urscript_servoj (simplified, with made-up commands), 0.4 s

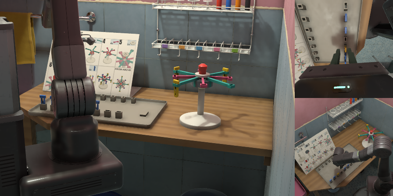R joints -83 25 98 0 58 120, 176 402 153, 0 0 -100, -61 -79 0, 24. Torso joints 421. Base. Camera -300 -1207 609, 43 85 -31, 90 -45 1
servoj([-1.4449, 0.4353, 1.7025, -0.0027, 1.0070, 2.1000])
rq_move(200)
set_torso([0.421])
set_base([0.000, 0.000, 0.0000])

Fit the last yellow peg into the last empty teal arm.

servoj([-1.5242, 0.5466, 1.7470, -0.0025, 0.8417, 2.2533])
set_base([0.000, 0.000, 0.0001])
